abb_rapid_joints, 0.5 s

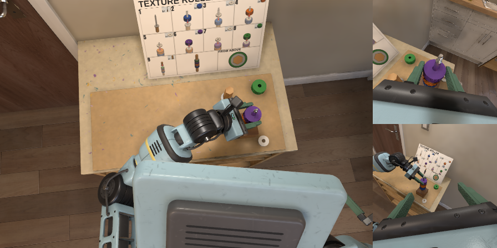R joints 140 121 -25 144 -53 79 3, 238 -360 406, 90 15 -42, 33 -85 41, 110. L joints 100 -7 -60 85 -110 60 -10, 474 -257 179, 3 -85 -53, -100 -3 -1, 51. Torso joints 305. Base. Camera 312 7 1030, 23 -7 -97, -33 -95 0
T_ROB_R: MoveAbsJ [140.0,120.5,-24.7,143.8,-53.3,78.9,3.0], vmax, fine, tool0;
T_ROB_R: g_MoveTo 110.0;
T_ROB_L: MoveAbsJ [100.2,-6.7,-60.5,85.3,-109.9,60.2,-10.2], vmax, fine, tool0;
T_ROB_L: g_MoveTo 50.8;
Set_torso [305.1];
Set_base [0.0,0.0,0.0];

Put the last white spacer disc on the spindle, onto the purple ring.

T_ROB_R: MoveAbsJ [143.6,122.9,-52.4,140.5,-56.7,69.7,-13.8], vmax, fine, tool0;
T_ROB_R: g_MoveTo 65.8;
T_ROB_L: MoveAbsJ [100.4,-6.7,-60.7,85.3,-110.0,60.5,-10.1], vmax, fine, tool0;
T_ROB_L: g_MoveTo 76.2;
Set_base [0.0,0.1,0.0];
